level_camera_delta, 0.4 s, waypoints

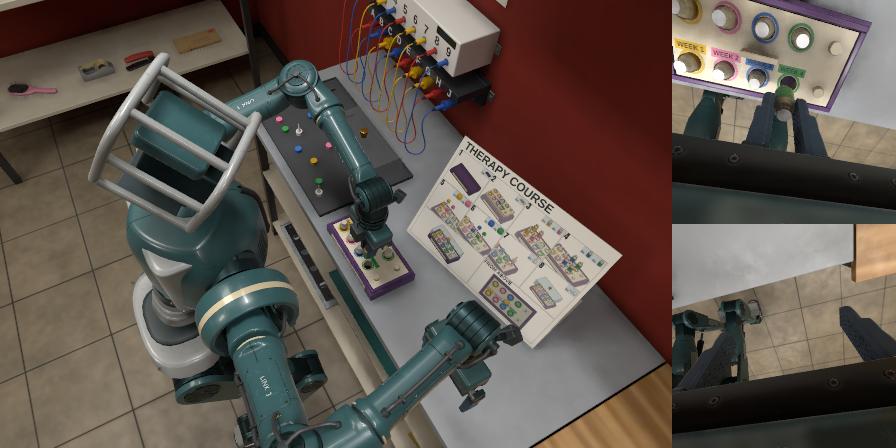R 193 889 285, 0 100 0, 45 0 -89, 110. L 76 1031 632, 0 100 0, 47 1 -88, 20. Base. Camera 1937, 0 83 56, 100 0 0

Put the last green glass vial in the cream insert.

R500500500 L502503495500500500495 B500500500
